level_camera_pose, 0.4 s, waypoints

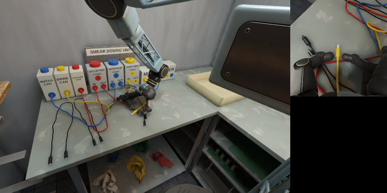R -22 521 605, -44 79 -43, -79 -12 60, 22, tips 0 -26 160, 30 124 157, 0 20 160, -30 125 156. Camera 1332, 4 56 83, 100 -7 0
R494630401456579457421488560022t500500500i500500500m500500500r500500500

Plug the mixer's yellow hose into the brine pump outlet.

R495632402455579457421488560025t500497501m500501500
